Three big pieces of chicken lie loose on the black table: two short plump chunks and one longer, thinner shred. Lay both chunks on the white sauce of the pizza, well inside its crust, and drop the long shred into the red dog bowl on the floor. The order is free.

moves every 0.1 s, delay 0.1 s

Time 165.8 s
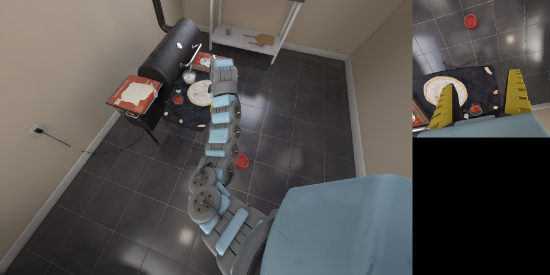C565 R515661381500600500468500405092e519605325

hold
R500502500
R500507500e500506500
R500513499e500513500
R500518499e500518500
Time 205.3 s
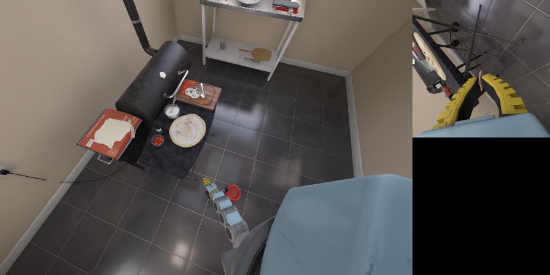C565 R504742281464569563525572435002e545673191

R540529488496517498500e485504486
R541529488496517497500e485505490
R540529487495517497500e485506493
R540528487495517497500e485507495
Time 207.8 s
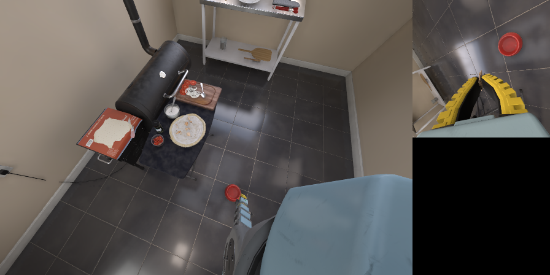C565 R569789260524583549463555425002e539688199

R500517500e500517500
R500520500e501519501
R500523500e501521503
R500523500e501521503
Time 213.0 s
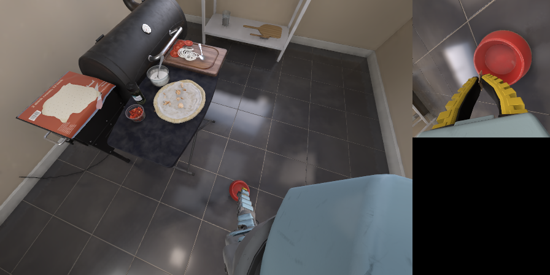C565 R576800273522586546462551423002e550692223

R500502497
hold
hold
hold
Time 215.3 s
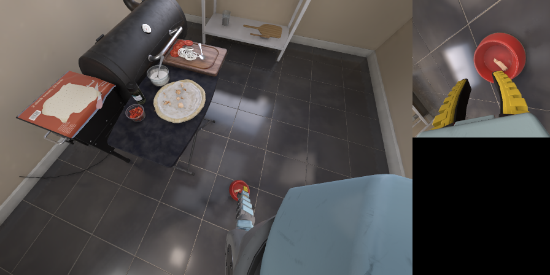C565 R574792269523586546461551423049e544690211

R494475489503500499507
R493467487504499499500
R493468486503499499503
R495476491503500499500
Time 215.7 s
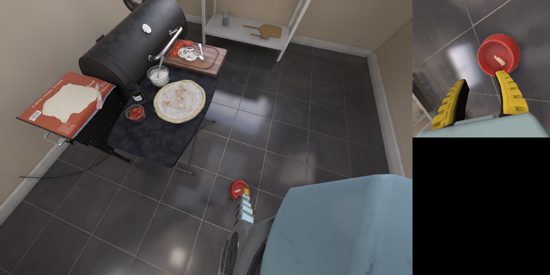C565 R571781264525584548463554424060e537686200

R497486497503500500500
hold
R501498501
hold
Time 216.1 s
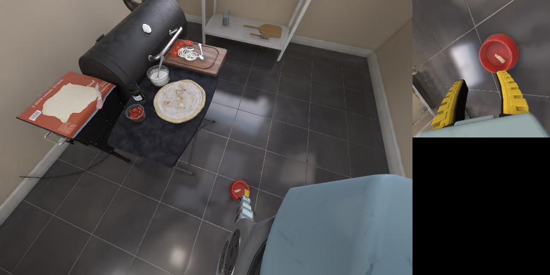C565 R570776262525583549463555426060e534682194

R499500500
hold
hold
hold
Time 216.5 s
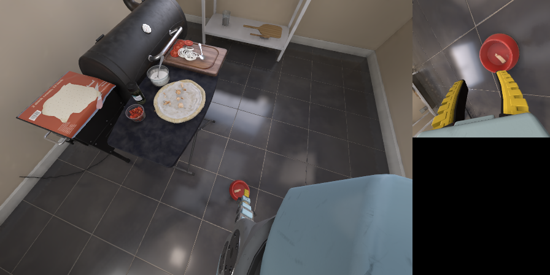C565 R570776262525583550463556426060e535682194

hold
hold
hold
hold
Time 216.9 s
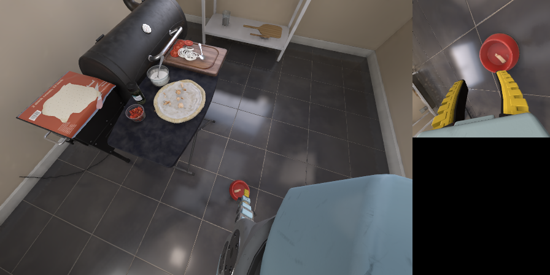C565 R570776262525583550463556426060e535682194

hold
hold
hold
hold
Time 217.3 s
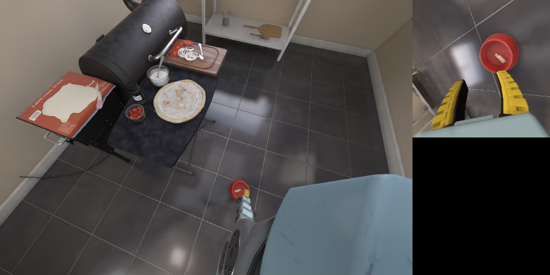C565 R570776262525583550463556426060e535682193

done
